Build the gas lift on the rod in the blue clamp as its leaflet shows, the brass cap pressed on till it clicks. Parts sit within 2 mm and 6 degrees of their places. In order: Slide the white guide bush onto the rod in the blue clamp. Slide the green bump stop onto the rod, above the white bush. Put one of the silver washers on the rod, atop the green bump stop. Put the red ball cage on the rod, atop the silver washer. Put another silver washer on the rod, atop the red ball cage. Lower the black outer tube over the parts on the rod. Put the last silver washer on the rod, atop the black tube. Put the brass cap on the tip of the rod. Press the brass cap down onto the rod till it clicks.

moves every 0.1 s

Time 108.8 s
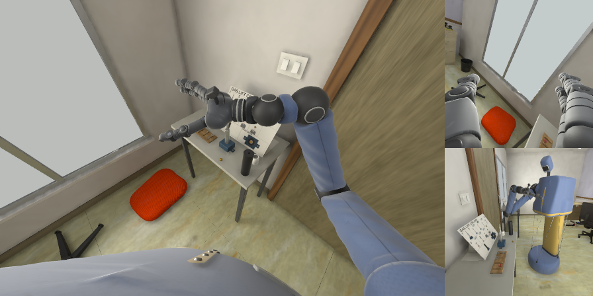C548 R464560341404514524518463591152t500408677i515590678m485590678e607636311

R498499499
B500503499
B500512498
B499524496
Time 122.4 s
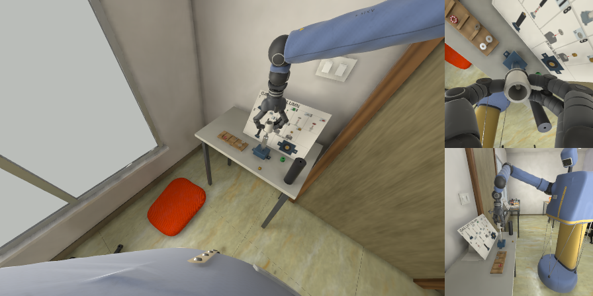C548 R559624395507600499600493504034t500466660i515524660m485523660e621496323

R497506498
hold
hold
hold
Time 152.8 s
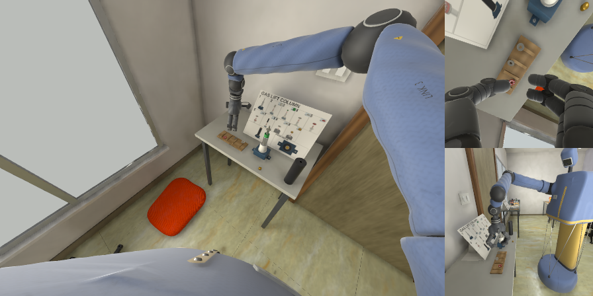C548 R515642421500600499478499402030t500473659i515525660m485525660e586521345

R471540515502526500500
R474540514501524499500
R478539511501520499500e468538509
R485534507501515500500e479529505
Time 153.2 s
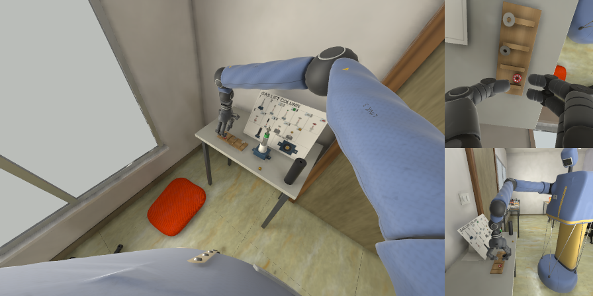C548 R503662427500600499442499418030t500473659i515525660m485525660e572539350

R493525503501510500500e490523503
R497514501501505500500
R499504500
R500501499501500500500
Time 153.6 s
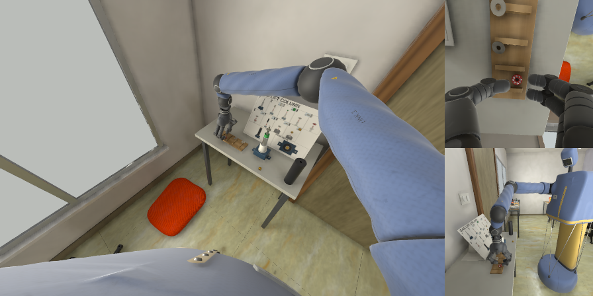C548 R501668428500600499437500423030t500473659i515525660m485525660e569545351

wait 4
R500499499
hold
R500499498
hold
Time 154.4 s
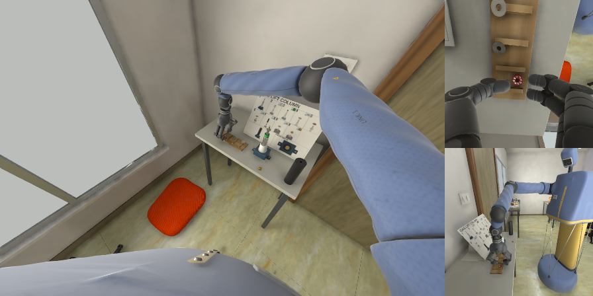C548 R502668428500600500437500423030t500473659i515525660m485525660e570545351

hold
R500503500500501500500
R500508501
R500509501500501500500
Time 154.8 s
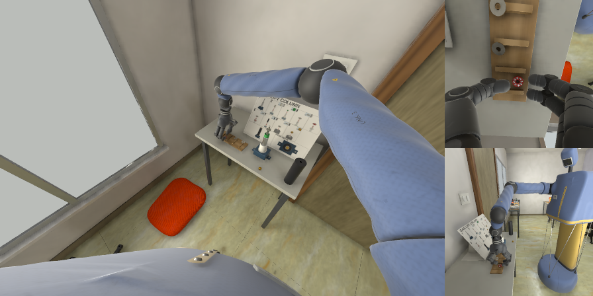C548 R502670428500600500436500423030t500473659i515525660m485525660e569547351

R499507500
R499505499
R499504499
R498501497
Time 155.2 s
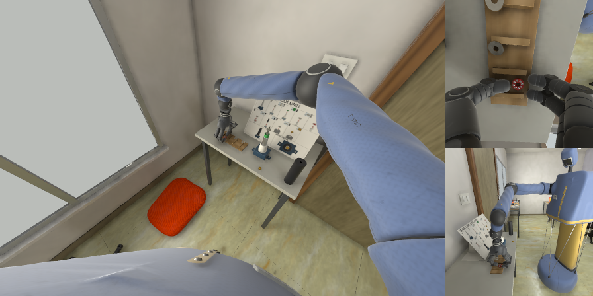C548 R502673428500600500435500424030t500473659i515525660m485525660e569549351

R495500494
R494499493
R495499493
R497498495
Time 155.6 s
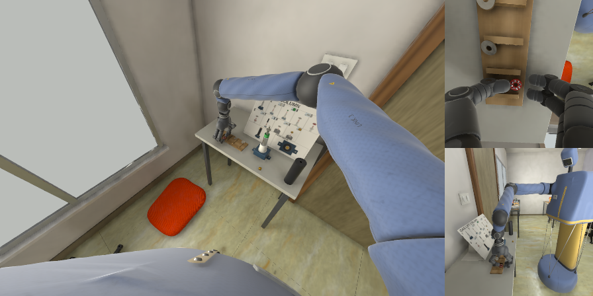C548 R500674426500600500435500424030t500473659i515525660m485525660e569549351

R498499498
hold
hold
Rt500502500i500498500m500499501
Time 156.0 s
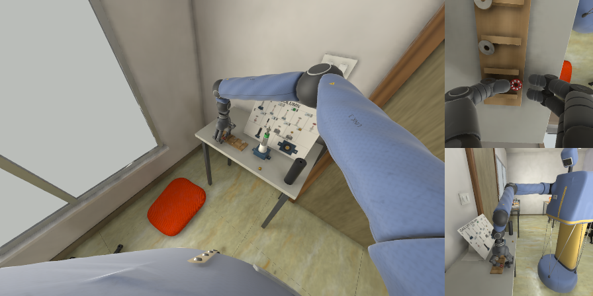C548 R500674426500600500435500424030t500473659i515525660m485525660e569549351

Rt500505500i500495500m500496501
Rt500505500m500495500
Rt500504500i500495500m500495500
Rt500503500i500495500m500495500
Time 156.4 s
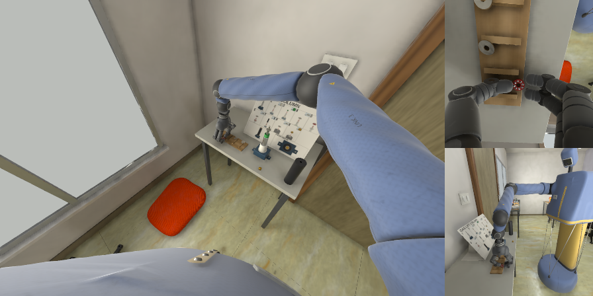C548 R500674426500600500435500424019t500478659i515520660m485521660e569549351

Rt500503500i500495500m500495500
Rt500503500i500495500m500495500
Rt500504500i500495500m500495500
Rt500504500i500495500m500495500
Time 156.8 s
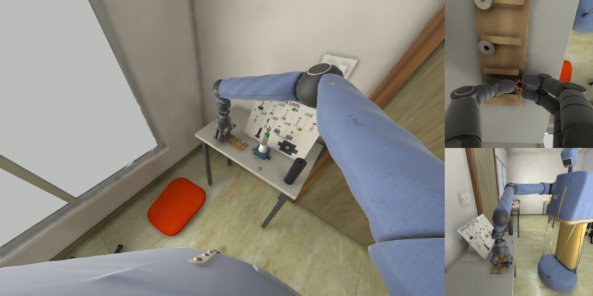C548 R500674426500600500435500424011t500481659i515515661m485516661e569549351

Rt500500499i500499499m500499499
Rt500502498i500498498m500498498
Rt500504497i500496497m500496497
Rt500505497
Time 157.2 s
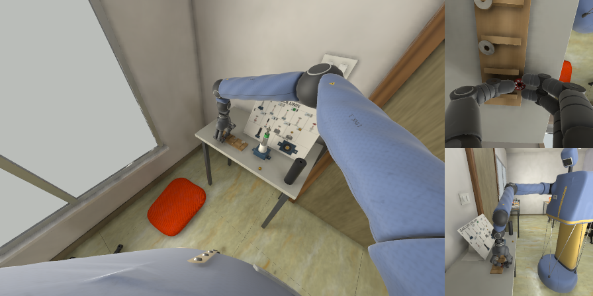C548 R500674426500600500435500424011t500482658i515515660m485515660e569549351

R500494499t500506497i500495498m500494498
R500488499
R501482498m500494497
R504478497i500495497
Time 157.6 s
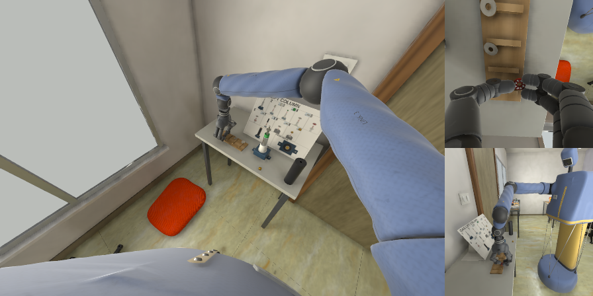C548 R501668425500600500435500424010t500482659i515514660m485515661e571546351

R511474493
R520470488
R528467484e534475492
R532468482e534471490
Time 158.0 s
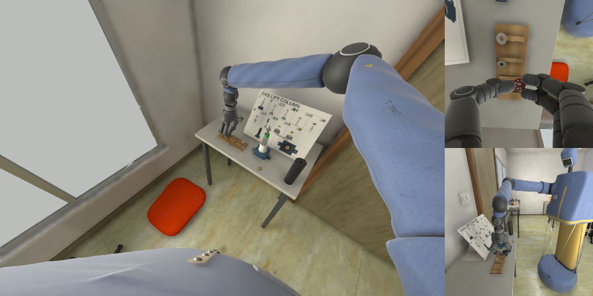C548 R510655420500600501435500424010t500482659i515514660m485515660e583536348

R533469481e531465488
R533470481e531467486
R533470481
R534470481
